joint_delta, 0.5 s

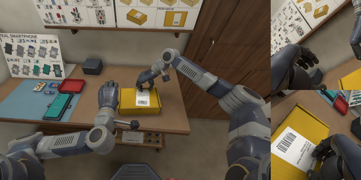R joints 28 74 -77 71 95 -75 -50, 531 -60 88, 0 -8 -100, 4 100 -8, 29, tips 15 24 125, 22 69 125, 4 68 125, -13 70 122, -27 72 110. L joints 50 44 -116 133 138 91 -105, 436 92 175, 72 2 -69, -69 -2 -72, 50, tips 15 -14 124, 21 -79 125, 4 -79 125, -13 -80 122, -28 -82 110. Torso joints 549. Base. Head 0 50. Camera 109 0 586, 64 0 -77, 0 -100 0

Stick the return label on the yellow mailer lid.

R563535527566519464545519t500488500i499512501m499514501r500512500l500511499 L497499501502498504497499t500500500i500500500m500500500r500500500l500500500 T499 B500500500
